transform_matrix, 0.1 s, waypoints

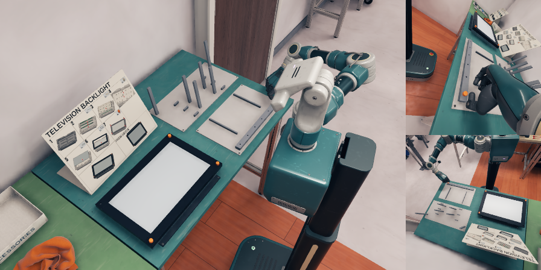R 237 -535 54, 3 8 -100, 44 89 9, 10, tips 17 29 107, 18 65 108, 6 43 74, -10 41 66, -22 39 60. Base. Camera 29 692 1205, 27 -59 -76, -91 -42 -1
matrix: -0.897 0.441 0.033 0.237 0.442 0.893 0.081 -0.535 0.006 0.087 -0.996 0.054; gripper: 0.010; thumb: 0.017 0.029 0.107; index: 0.018 0.065 0.108; middle: 0.006 0.043 0.074; ring: -0.010 0.041 0.066; little: -0.022 0.039 0.060
base: 0.000 0.000 0.000

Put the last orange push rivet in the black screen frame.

matrix: -0.892 0.451 0.032 0.237 0.452 0.889 0.075 -0.535 0.006 0.081 -0.997 0.039; thumb: 0.018 0.028 0.108; middle: 0.007 0.044 0.073; ring: -0.010 0.041 0.065; little: -0.021 0.040 0.060
